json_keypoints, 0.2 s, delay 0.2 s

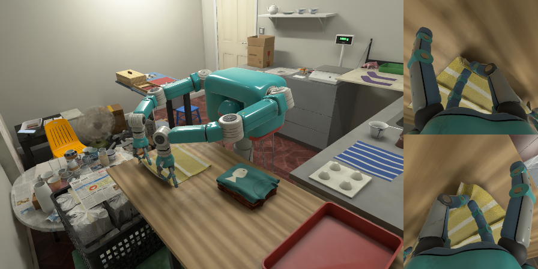R 574 -178 45, 4 -1 -100, -100 0 -4, 0, tips 0 -12 122, 78 0 121, 0 2 123, -84 0 118. L 576 68 49, 6 0 -100, 100 0 6, 0, tips 0 7 124, 77 0 121, 0 -7 124, -76 0 122. Base. Camera 1005 943 760, -53 -71 -46, -78 62 -7
{"right": {"points": [569.0, -177.1, 164.4, 584.5, -178.4, 45.0, 564.2, -178.3, 44.1], "thumb": [0.0, -12.3, 121.6], "index": [78.3, 0.0, 120.5], "middle": [0.0, 1.5, 122.8], "ring": [-84.1, 0.0, 118.2]}, "left": {"points": [569.3, 68.1, 168.5, 586.7, 68.5, 49.4, 566.2, 68.4, 48.1], "thumb": [0.0, 6.9, 124.0], "index": [77.3, 0.0, 121.2], "middle": [0.0, -6.9, 123.5], "ring": [-75.8, 0.0, 121.6]}, "base": [0.0, 0.0, 0.000]}

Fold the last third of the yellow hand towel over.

{"right": {"points": [541.7, -177.0, 189.8, 563.8, -178.3, 71.4, 543.9, -178.4, 69.4], "thumb": [0.0, 12.8, 103.9], "index": [75.8, 0.0, 121.9], "middle": [0.0, -33.1, 86.2], "ring": [-84.3, 0.0, 117.0]}, "left": {"points": [542.5, 67.5, 193.6, 565.9, 68.0, 75.5, 546.0, 67.9, 73.3], "thumb": [0.0, -23.3, 99.4], "index": [75.7, 0.0, 121.7], "middle": [0.0, 30.2, 87.2], "ring": [-75.7, 0.0, 121.7]}}
